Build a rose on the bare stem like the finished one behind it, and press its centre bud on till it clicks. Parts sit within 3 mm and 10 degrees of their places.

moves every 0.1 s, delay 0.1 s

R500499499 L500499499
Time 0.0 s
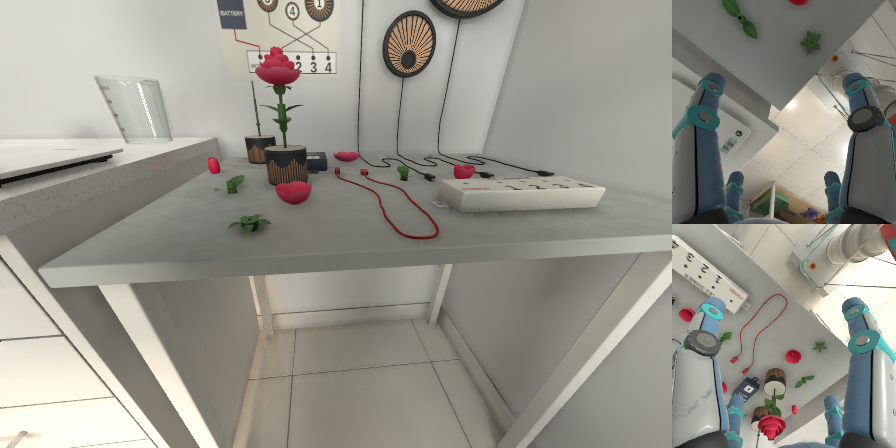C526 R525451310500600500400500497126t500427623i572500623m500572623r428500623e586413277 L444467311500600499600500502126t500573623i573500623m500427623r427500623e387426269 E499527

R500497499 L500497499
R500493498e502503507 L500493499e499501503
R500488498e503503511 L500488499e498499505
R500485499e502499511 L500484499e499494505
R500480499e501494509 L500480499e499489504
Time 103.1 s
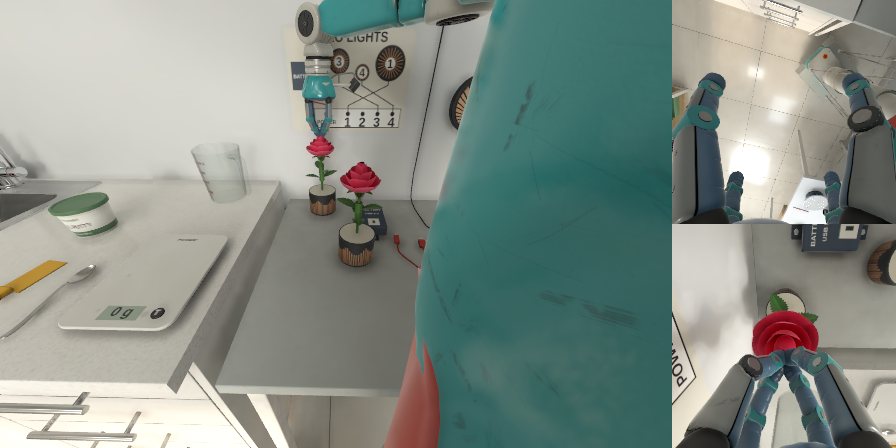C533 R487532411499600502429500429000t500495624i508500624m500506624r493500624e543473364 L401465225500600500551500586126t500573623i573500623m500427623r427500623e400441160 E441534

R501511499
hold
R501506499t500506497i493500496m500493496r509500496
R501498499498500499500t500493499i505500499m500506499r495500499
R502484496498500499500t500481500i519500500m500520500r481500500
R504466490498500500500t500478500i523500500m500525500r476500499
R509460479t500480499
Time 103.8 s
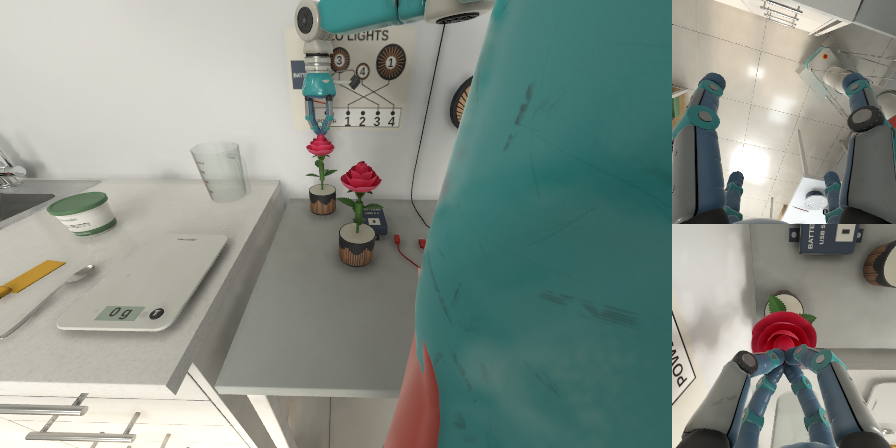C533 R488530410500600500429500429009t500488624i512500623m500511623r489500623e543471363 L401465225501600500551500586126t500573623i573500623m500427623r427500623e400440159 E441534

R515468468t500489499m500512500
R515479467
R512486474
R507491484
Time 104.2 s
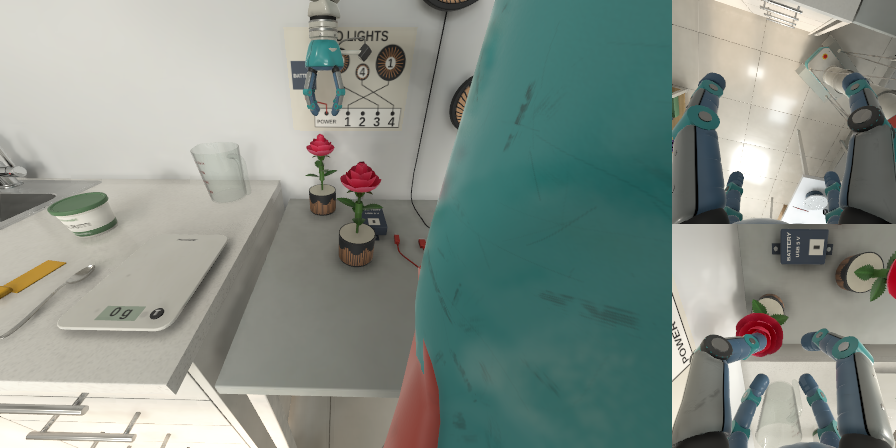C533 R493517399500600499429500429048t500469623i531500623m500531623r469500623e555463362 L401465225500600500551500586126t500573623i573500623m500427623r427500623e400440159 E441534

R503496493
hold
R501499500
hold
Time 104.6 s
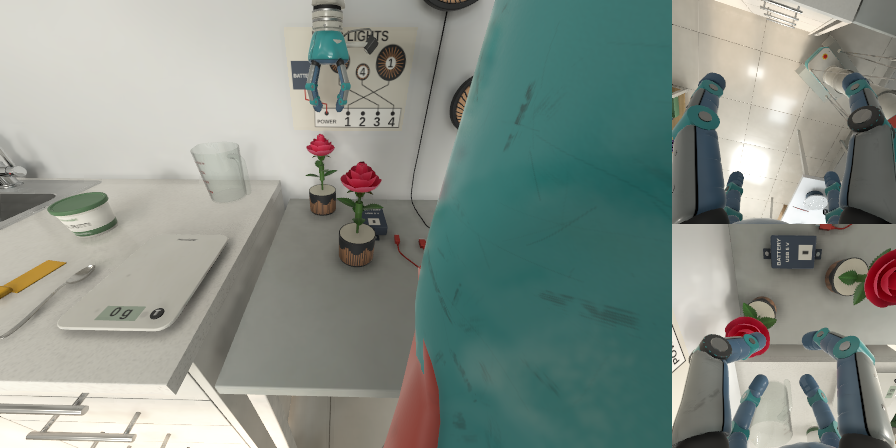C533 R495515395500600499429499429049t500469623i531500623m500531623r468500623e559461361 L401465225501600500551500586126t500573623i573500623m500427623r427500623e400440159 E441534

hold
hold
hold
hold
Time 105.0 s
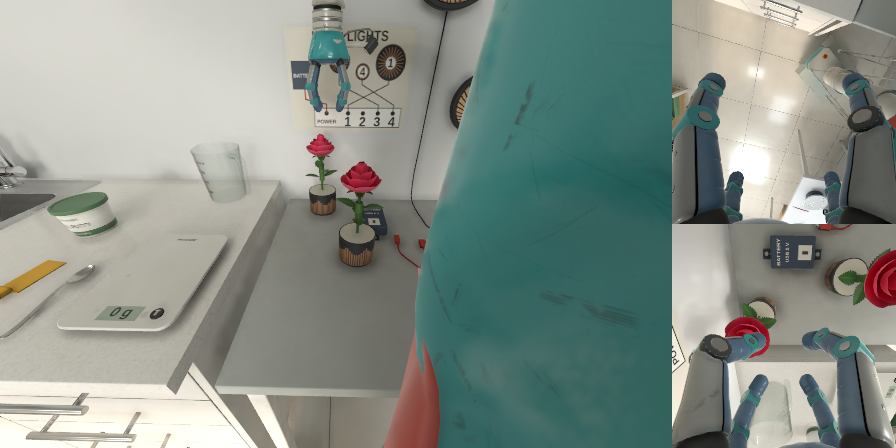C533 R495515395500600499429499429049t500469623i531500623m500531623r468500623e559461361 L401465225500600500551500586126t500573623i573500623m500427623r427500623e400440159 E441534

hold
hold
hold
hold
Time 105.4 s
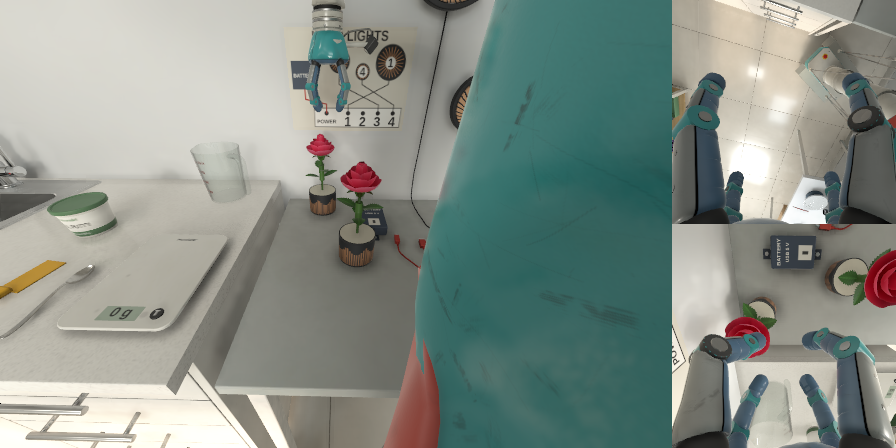C533 R495515395500600499429499429049t500469623i531500623m500531623r468500623e559461361 L401465225500600500551500586126t500573623i573500623m500427623r427500623e400440159 E441534

done
